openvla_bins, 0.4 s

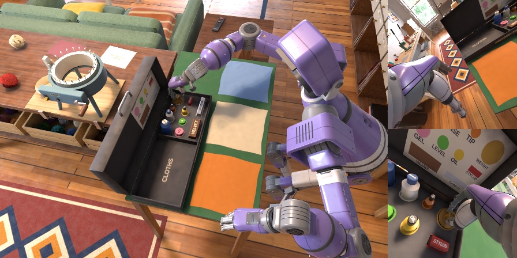R -79 -159 1350, 4 54 84, -96 -20 18, 13, tips 16 32 124, 24 60 125, 6 61 125, -11 43 55. L 155 295 859, 4 54 84, 98 13 -13, 96, tips 15 12 123, 21 -106 124, 4 -106 125, -13 -107 122. Base. Camera 1096, -4 -54 -84

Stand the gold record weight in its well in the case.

128 130 131 128 128 128 0 128 128 128 128 128 128 128 128 128 128 128 128 128 128 128 128 128 128 255 128 128 128 128 128 128 128 128 128 128 128 128 128 128 128
